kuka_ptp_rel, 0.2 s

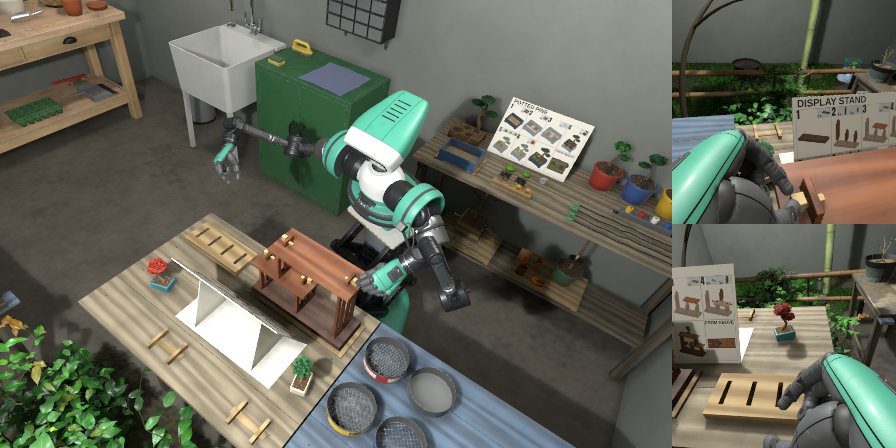R joints 18 63 27 100 100 -86 19, 468 -389 1043, -5 65 -76, 100 5 -2, 15, tips 15 26 124, 15 68 125, 6 44 74, -10 41 66, -21 39 59. L joints 33 56 29 122 82 -97 57, 446 323 1136, 20 -64 -74, -95 -30 0, 0, tips 16 -36 122, 17 -56 122, 6 -44 70, -10 -40 63, -21 -40 57. Torso joints 202. Base. Camera 1063 833 2112, -50 -52 -69, -77 63 9

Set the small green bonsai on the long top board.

R: PTP_REL {A1 0.06, A2 0.03, A3 -0.10, A4 -0.08, A5 0.01, A6 0.03, A7 -0.03}
R: GRIP(14.9)
L: PTP_REL {A1 0.80, A2 0.72, A3 0.07, A4 -0.94, A5 0.71, A6 -0.41, A7 -0.27}
L: GRIP(15.0)
L: SET_thumb({thumb_x -0.4, thumb_y 6.6, thumb_z 1.6})
L: SET_index({index_x -1.3, index_y -7.6, index_z 1.9})
L: SET_middle({middle_x -0.1, middle_y 0.5, middle_z 1.8})
L: SET_ring({ring_x 0.0, ring_y -0.1, ring_z 1.4})
L: SET_little({little_x -0.3, little_y 0.0, little_z 1.2})
